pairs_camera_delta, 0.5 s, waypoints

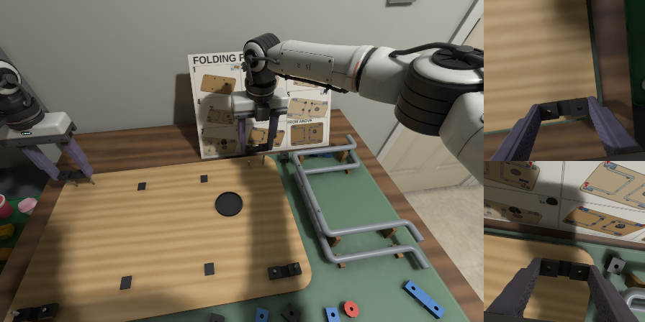R 41 -42 649, 0 67 74, 99 -12 11, 67. L -432 29 584, 0 67 74, -99 11 -10, 67. Base. Camera 539, 0 -67 -74

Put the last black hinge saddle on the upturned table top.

R: position x=+1 y=+4 z=-4 rotation rx=+0.3 ry=+0.0 rz=+0.0 grip=-8 | L: position x=+0 y=+0 z=-2 rotation rx=+0.3 ry=+0.0 rz=+0.0 grip=-8
